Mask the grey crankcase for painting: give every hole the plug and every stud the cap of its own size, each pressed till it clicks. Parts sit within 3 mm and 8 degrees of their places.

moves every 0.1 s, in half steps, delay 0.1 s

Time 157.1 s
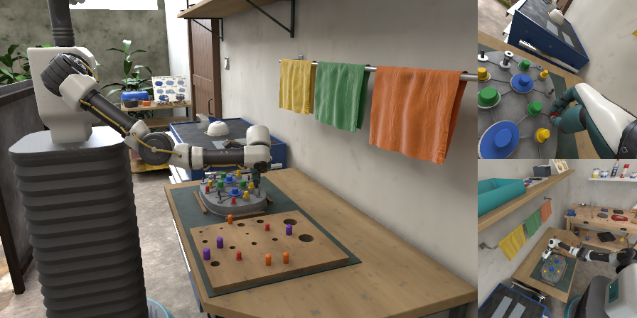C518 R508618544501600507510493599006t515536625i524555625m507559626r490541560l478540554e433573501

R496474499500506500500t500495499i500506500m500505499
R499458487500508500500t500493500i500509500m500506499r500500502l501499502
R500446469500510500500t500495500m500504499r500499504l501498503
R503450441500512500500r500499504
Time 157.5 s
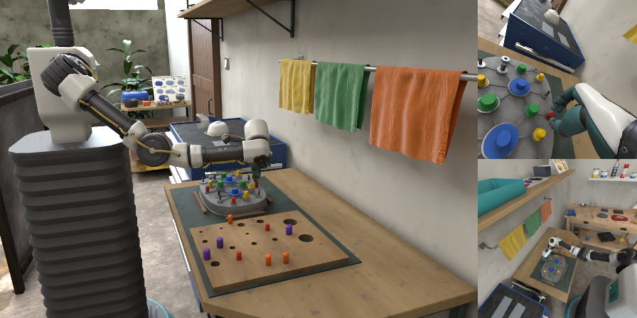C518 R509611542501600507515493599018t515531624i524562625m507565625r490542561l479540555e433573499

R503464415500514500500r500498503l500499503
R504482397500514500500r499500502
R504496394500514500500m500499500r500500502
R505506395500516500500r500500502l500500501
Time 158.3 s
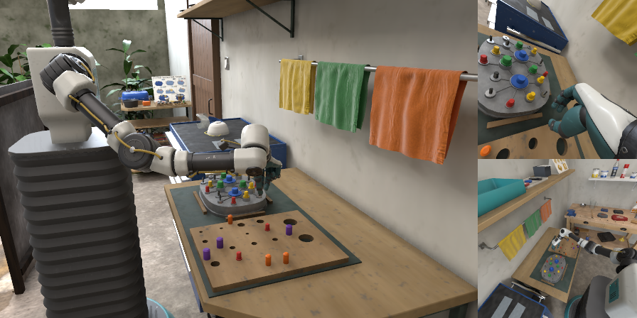C518 R512609501503600507536493593021t515529624i524565625m507565625r490540566l478539559e428568476

R504524408499514501500
R504522425499512499500
R501518442499510499500
R498514462499508499500
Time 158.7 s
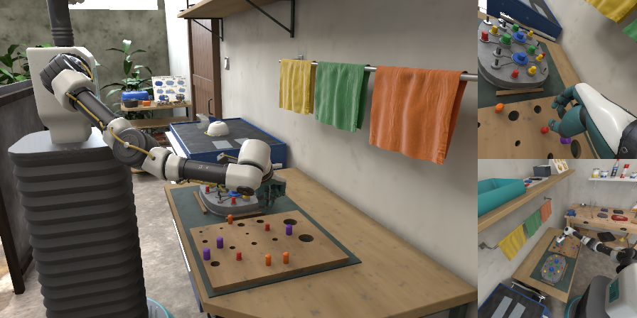C518 R513614483503600506544493589021t515529624i524565625m507565625r490540566l478539559e428564470

R499508479499506499500
R497506492
R497504497500502500500
hold
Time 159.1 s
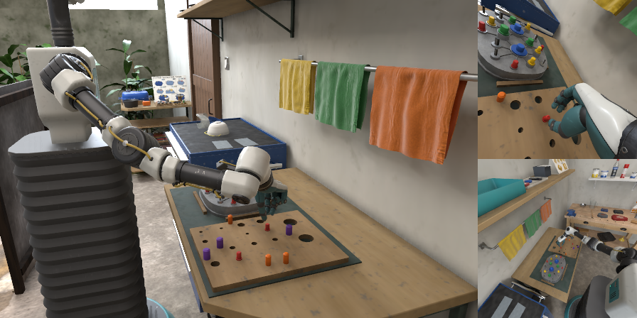C518 R513617478503600506548493588021t515529624i524565625m507565625r490540566l478539559e428563469

R497496503
hold
hold
R496508504
R497522503
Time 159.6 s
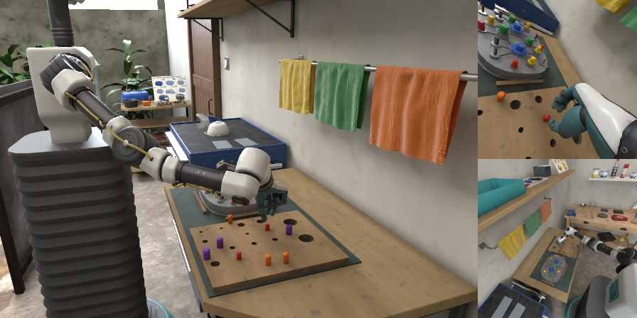C518 R513618479503600506548493587021t515529624i524565625m507565625r490540566l478539559e428563469

R497528503
R497524503
R494520503
R496514501t500505500i500495500m500496500
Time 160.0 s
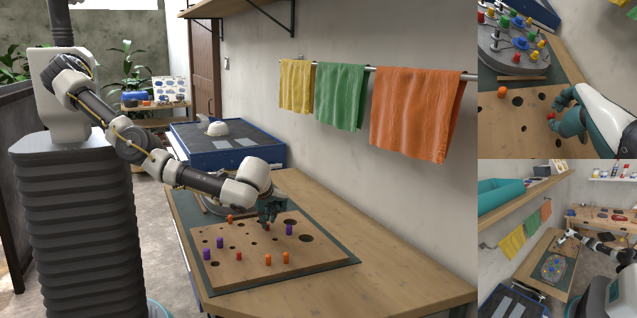C518 R514624479503600506548493588021t515529624i524565625m507565625r490540566l478539559e429563471

R496508501
R497502503t500505500i500495500m500495500
Rt500505500i500495500m500495500
Rt500504500i500495500m500495500
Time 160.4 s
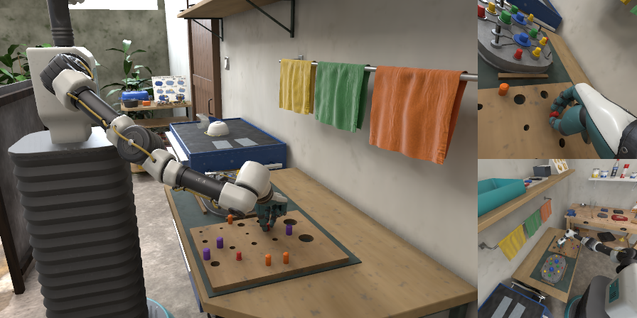C518 R513626479503600506548493587011t515534624i524560625m507560625r490540566l478539559e430563472

Rt500505500i500494500m500495500
R496496501t500500499i500494500m499500500
Rt500502499m500499499
R496494501t500506498i499498499m500497498r500500499
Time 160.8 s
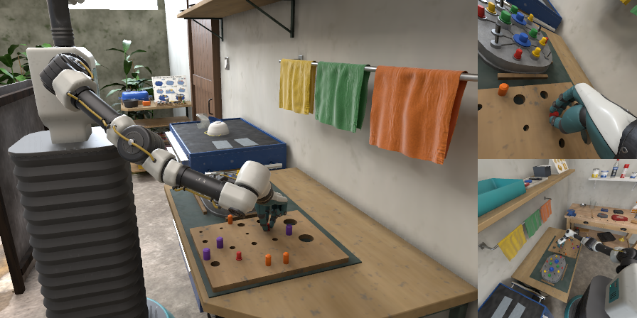C518 R514626479503600506548493588006t515535625i524554626m506558626r490540566l478539559e430563472

R496484501t501511497i499498498m500494498r500500497l501501498
R496472504m500495498l501501497
R492460520500498500500r500500497
R486452542t501508498i499497499r500500497l501500498
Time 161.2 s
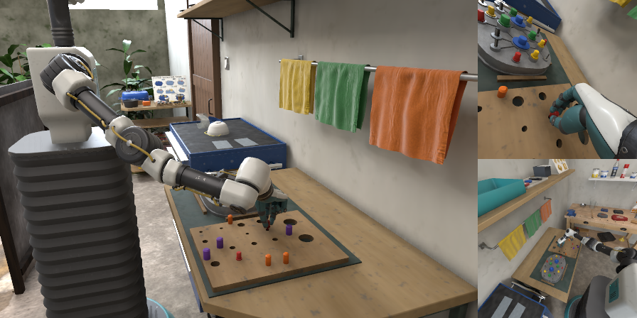C518 R514623479503600506548493588004t515537624i524554625m507557625r490540563l479539557e429563471

R479448569500498500500m499495498r500500497l500500498
R473448586500498500500r500500497l500500498
R471456598
R471462600500498500500t500510497i499496498m500494498r500500497l500501498
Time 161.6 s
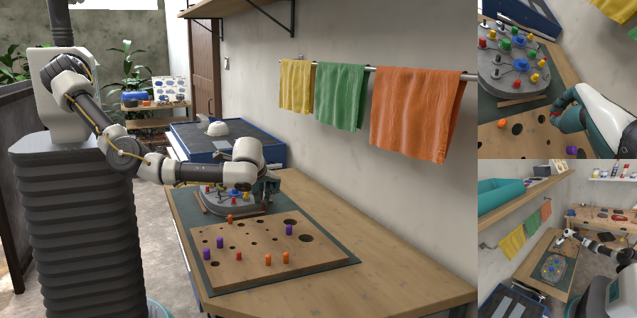C518 R509613494503600506546493588004t515537624i524555625m506557625r491540560l479539554e423569469

R471468603500496500500t500508497m500495498l500501498
R471474603r500501498
R472478605i499497499l500501498
R471482606501498501500t500508498r499501499
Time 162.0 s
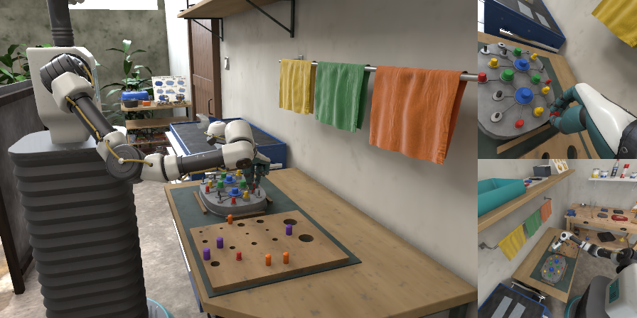C518 R504608515503600505545494589004t515537624i524554625m506557625r491541558l479540552e420576474

R469486605503496500500
R469488605
R471490606500498500500r500502499
R469492608500498500500
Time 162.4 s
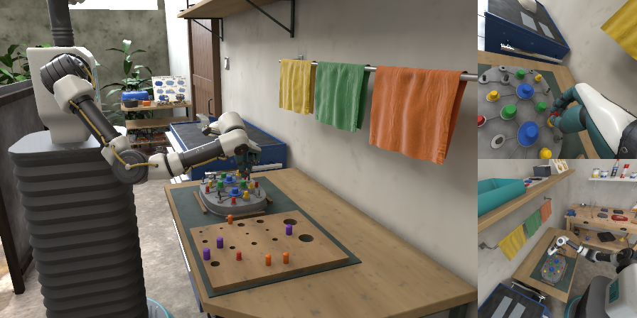C518 R497605540503600506543493590004t515537624i524555625m506557625r490541557l478541551e419584489

R472496605500496500500
R471500603
R472502602
R472504593500498500500
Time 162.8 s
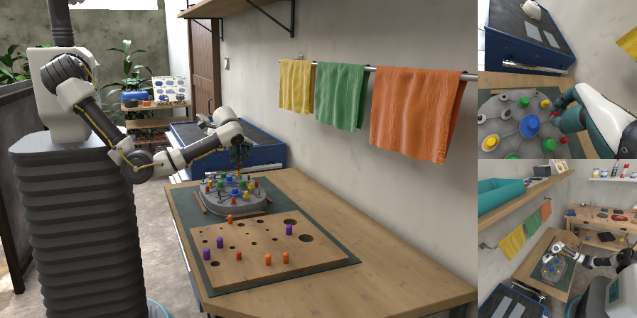C518 R491606561503600506542493591004t515537625i524555625m506557625r490543556l478541551e417588506

R476506578
R480508562
R487508541501498499500
R493508524
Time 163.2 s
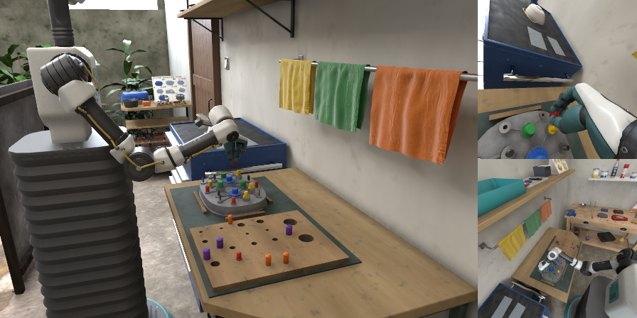C518 R488608574502600506541494591004t515537625i524555625m506557625r490543556l478541551e415589515

R494508511
R496506504
R497504503
hold
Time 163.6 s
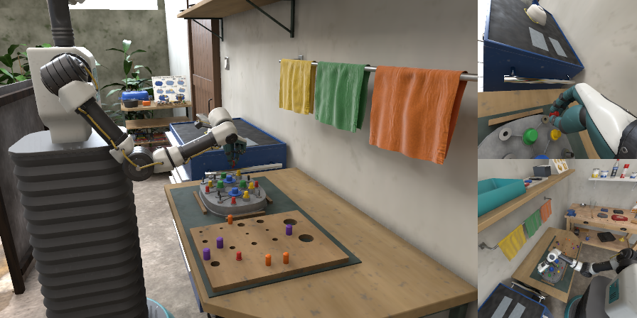C518 R487609576503600507540493591004t515537625i524555625m506557625r490543556l478541551e413590518

hold
hold
R497510500
R497522500
R497526500
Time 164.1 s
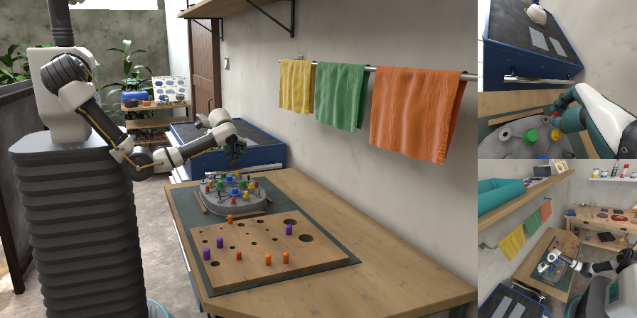C518 R487611576503600507540493591004t515537625i524555625m506557625r490543556l478541551e413590518

R499520501
R499516501
R497512500
R496510501
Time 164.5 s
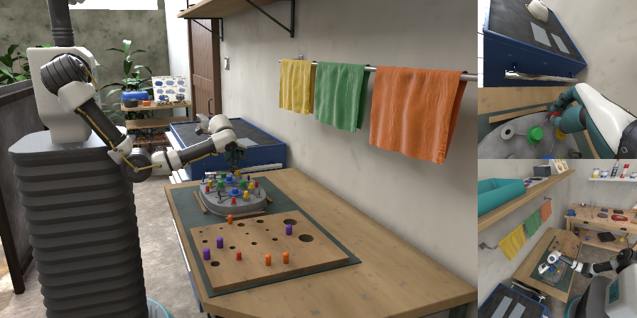C518 R487616576503600507540493591004t515537625i524555625m506557625r490543556l478541551e411591517

R497508503
Rt499508497
hold
hold
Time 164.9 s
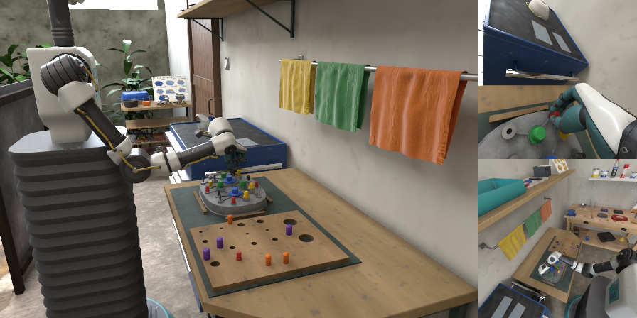C518 R487618576503600507540493591004t515537624i524555625m506557625r490543556l478541551e411591517

hold
hold
hold
hold
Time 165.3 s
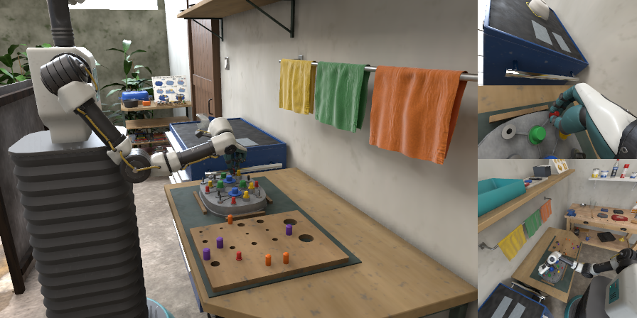C518 R487618576503600507540493591004t515537624i523555625m506557625r490543556l478541551e411591517

R497506500t500512497i499496499m500493497
R497514500t500513496i499495498l500501500
R496522499t500514495m499492496
R497530497t500515494i499494498
R496538496t501517494m499491497
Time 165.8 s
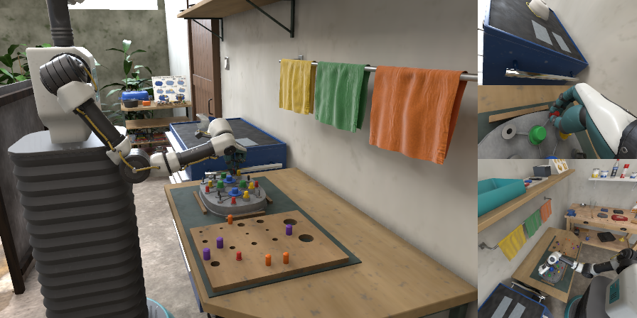C518 R487618576504600507540492591003t515537624i523554625m506557625r490543556l478542551e411592517

R496542496t502517494i499493498m500492498
R497542494496500504500
Rm500492498
R497540497
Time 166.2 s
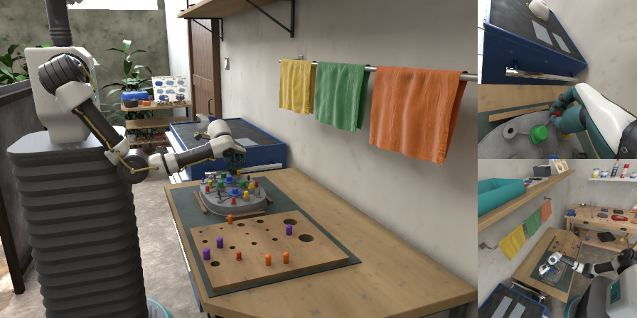C518 R487619576505600508540490591002t515538624i524552625m506557623r490543556l478542551e410592517

hold
R497536497t502515495i498497498m500493499
R499522499t501512497i499498499m500495500
R499508501t501509497i499499499m500496500
R499496501t500507498i499499499m500496500
R500488503t500506498m500497500l501499501
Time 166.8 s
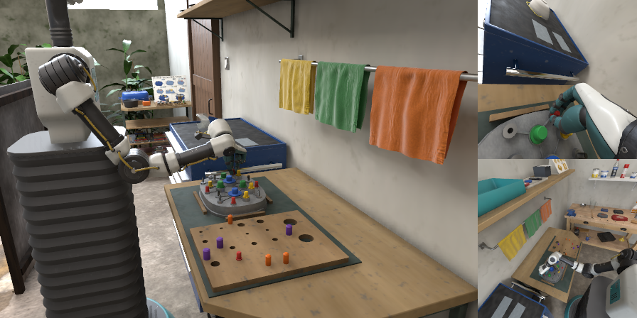C518 R487619576504600507540492591002t515537624i524552625m506557624r490543556l478542551e411592517

R499486504t500505499i500499500m500497500r500499501
Rt500504499i500499500r500499502l501499502
Ri500499500r500499503l500499502
Rr500499503l500499503
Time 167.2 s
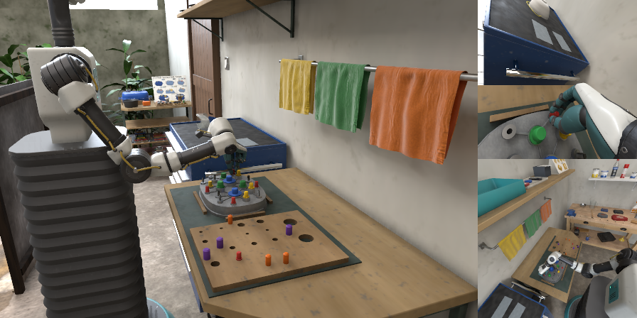C518 R487618576503600506540493591005t515536625i524554625m506557625r490542558l479541553e411591517

hold
R499492501t500504499r500500502
Rt500503499m500498499r500500501
R499492501t500501500i500499500m500499500r500500499
R499490501t500499500i500501500m500501500r500500499l500500499
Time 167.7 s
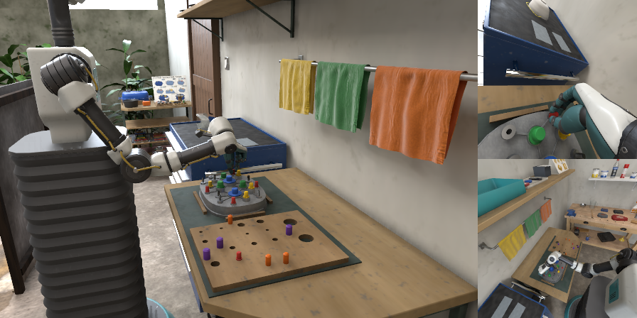C518 R487618576503600506540493591005t516535625i524554625m506557625r490541561l478540555e411591517

R497482500t500497500i500503500m500504500
R497472497500502500500t500495500i500506500m500506500
R499458479t500494499i500510500m500507500r500500502l500500502
R498450453500504500500l501499504
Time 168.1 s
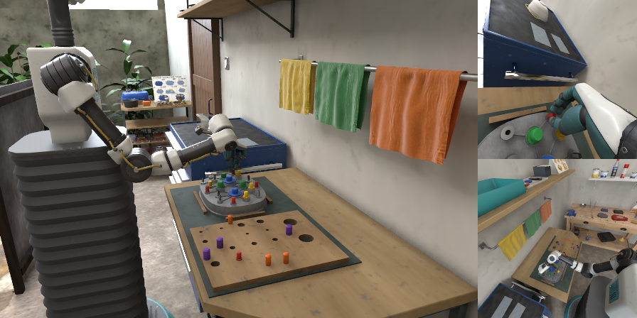C518 R487614576503600507540493591011t515533625i524557625m506560625r490541560l478540554e412591517

R501456422500504500500t500498500
R501468400500504500500r500500502l501499503
R501480388499506501500r500500502
R501490388l500500502
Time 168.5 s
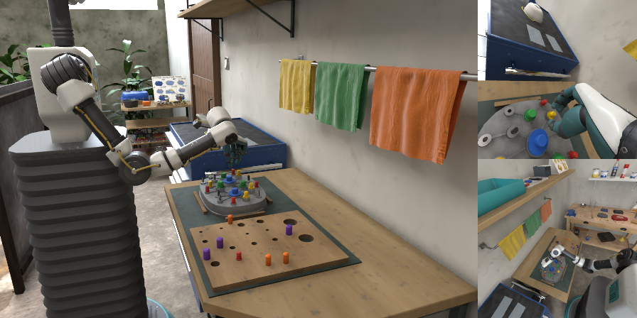C518 R488606561503600507543493590022t515528625i524565625m506565626r490541562l479539558e414590504

R501498388500504500500r500500502
R503500390500506500500
R502504387
R502504387499504499500r500499501
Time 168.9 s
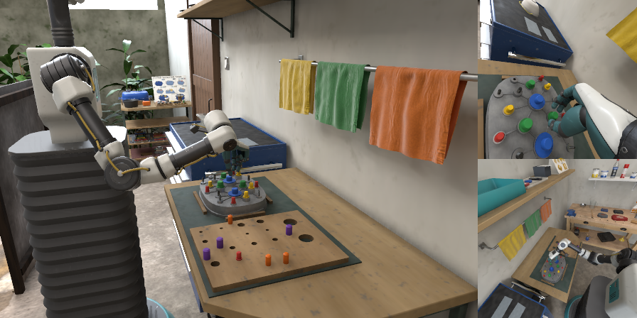C518 R489605537503600507546493588022t515528625i524565625m506565626r490541565l479539560e412586483

R502508387499506499500
R501508388
R501510388499504501500
R501510388500506500500
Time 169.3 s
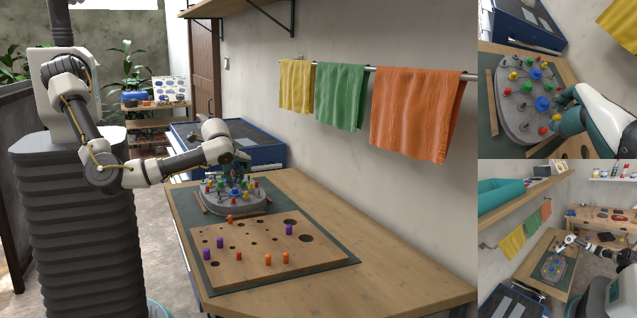C518 R490607513504600506549493587022t515528625i524565625m506565626r490540566l479539560e407578464

R502512387500506500500
R502512387500506500500
R503514390
R501514391497504500500
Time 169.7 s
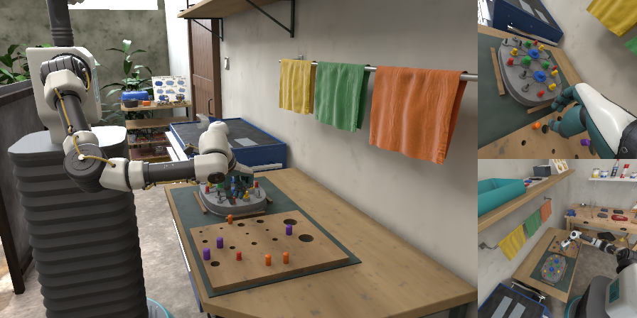C518 R491610489504600507553492585022t515528625i524565625m506565626r490540566l479539560e403570451

R503514390497506500500
R503514390
R503514393500504500500
R503512398500504500500
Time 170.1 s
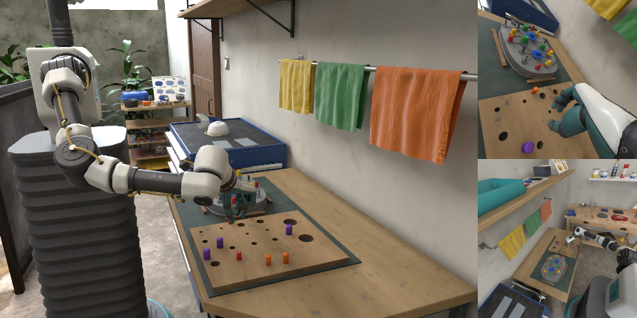C518 R491614466504600506555493583022t515528625i524565625m506565626r490540566l479539560e402564446

R501508414499506499500
R500506432
R500502452
R500500472499502501500
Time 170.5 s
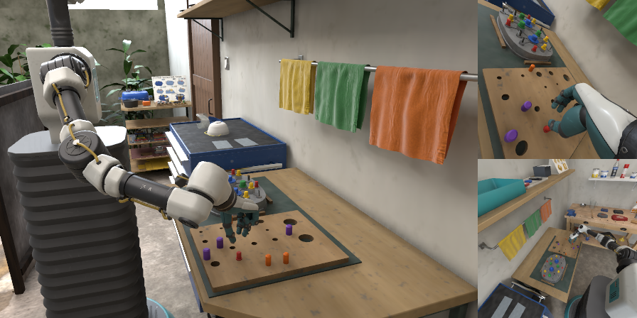C518 R492616446505600506558492581022t515528625i524565625m506565626r490540566l479539560e406561447

R500502489
R499502499
R497500503
hold
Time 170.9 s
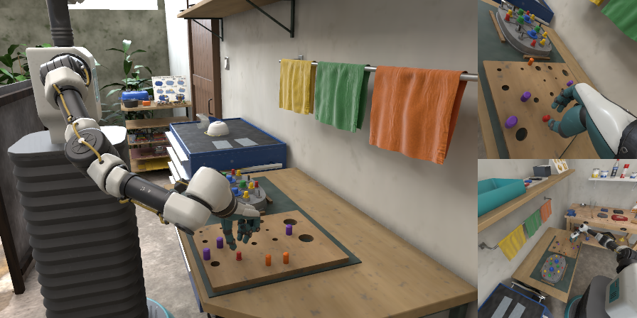C518 R493617442504600506559493581022t515528625i524565625m506565626r490540566l479539560e409560448

hold
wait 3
R497494503
hold
hold
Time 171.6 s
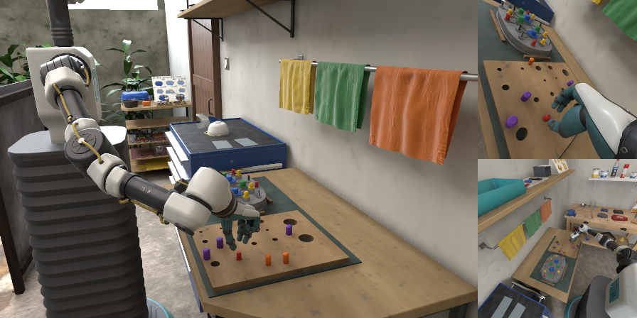C518 R493617442504600505559493581022t515528625i524565625m506565626r490540566l479539560e409560448

hold
R499508504
R499522504
R497530506
R497528503
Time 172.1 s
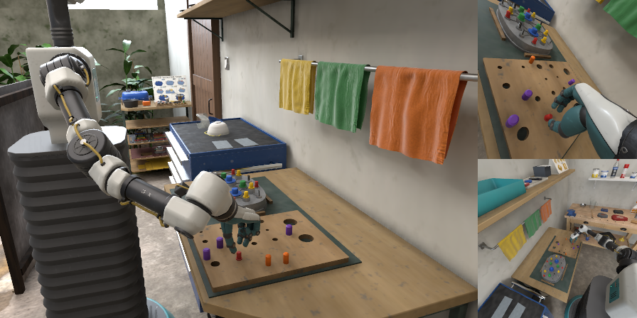C518 R493621442504600506559493581022t515528625i524565625m506565626r490540566l479539560e409561449

R497520503
R497512503t500507499i500496500m500495499
R497508503
R497504503i500496500m500495500
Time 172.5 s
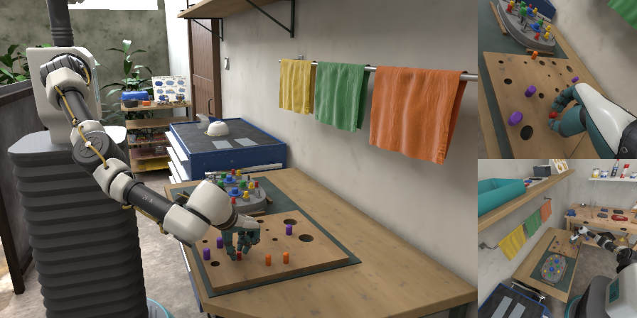C518 R493625442504600506559493581017t515531625i524563625m506563625r490540566l479539560e411562451

Rt500504500i500495500m500496500
Rm500496500
Rt499503500i500495500m500495500
Rt499499500i500495500m501500500
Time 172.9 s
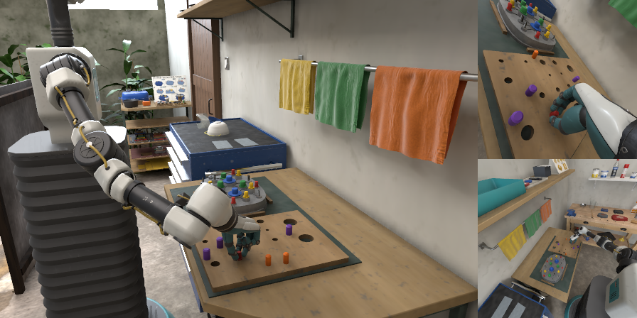C518 R493626443504600506559493581007t516536624i524558625m506558625r490540566l479539560e412563452

R497494503i500495500m500501500
R497484503t500501500i500497500m500499500
R497472506500498500500t501507498i499499499m500496499l500500499
R492462525t501510498i499499499m500495499r500500497l501500497
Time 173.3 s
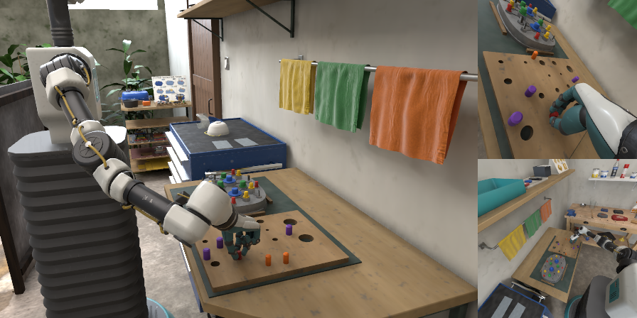C518 R493625442504600505559493581007t515534625i524554626m506558626r490540566l479539560e411562451

R487458552500498500500t501508498m500497499
R482458578500496500500i499497499m499496498r500500497
R478458596t501508497i499496498r500500497l500500497
R476462606501496499500t501509497i499495498m500495497
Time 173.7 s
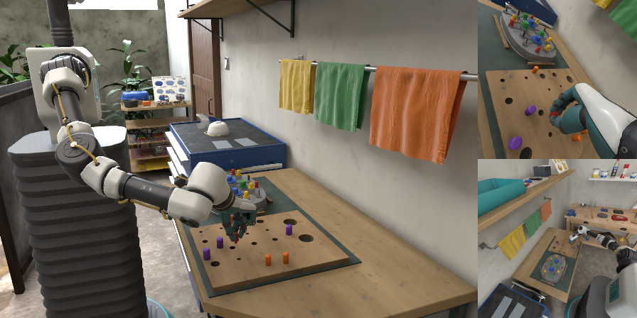C518 R490617454504600505557494582004t515537624i524556626m506557626r490540563l479539557e403562446

R476466609501496499500t501510497m500495498r500500497
R478470608500496500500t501511496i499495498r500500497l501501498
R478474608501496501500l501501498
R478478610503496500500m500494497r500501498l500501498
